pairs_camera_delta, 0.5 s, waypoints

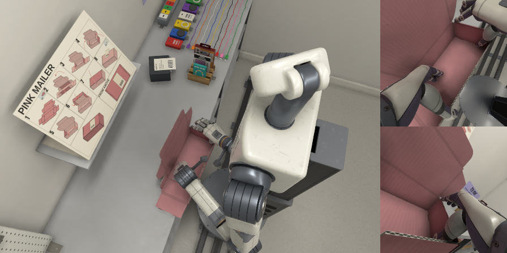R 60 32 1424, -35 -4 93, -64 -72 -28, 96, tips 15 -9 123, 30 102 125, 4 102 125, -12 103 121, -28 100 104. L 8 222 1355, 38 48 79, 56 56 -61, 96, tips 18 10 122, 21 -106 124, 3 -108 124, -13 -98 124, -28 -104 102. Base. Camera 2122, 1 -42 -91

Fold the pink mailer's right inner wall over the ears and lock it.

R: position x=-2 y=-2 z=+1 rotation rx=+2.6 ry=-2.3 rz=-1.7 grip=-15 thumb thumb_x=-10 thumb_y=+6 thumb_z=+0 index index_x=-8 index_y=+0 index_z=+0 middle middle_x=+0 middle_y=+0 middle_z=+0 ring ring_x=+0 ring_y=+0 ring_z=+0 little little_x=+0 little_y=+1 little_z=+0 | L: position x=+1 y=+5 z=+5 rotation rx=-1.3 ry=+2.0 rz=-0.2 thumb thumb_x=-7 thumb_y=-2 thumb_z=+0 index index_x=+0 index_y=+0 index_z=+0 middle middle_x=+1 middle_y=+1 middle_z=+1 ring ring_x=+1 ring_y=-12 ring_z=-3 little little_x=+0 little_y=+0 little_z=+0 | base forward=+0 left=+0 turn_left=+0.0
